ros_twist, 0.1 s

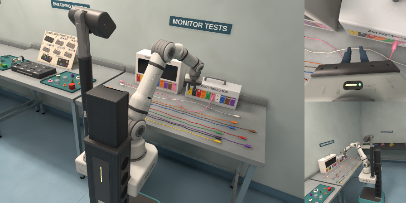R 655 -146 928, 40 12 -91, 27 -96 0, 25. Base. Camera -748 -417 1557, 82 32 -47, 40 -91 7

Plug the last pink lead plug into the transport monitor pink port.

twist: {linear: {x: -0.006, y: 0.245, z: 0.007}, angular: {x: 0.02, y: 0.01, z: 0.54}}
gripper: {position: 0.025}
cmd_vel: {linear: {x: 0.000, y: 0.000}, angular: {z: 0.00}}
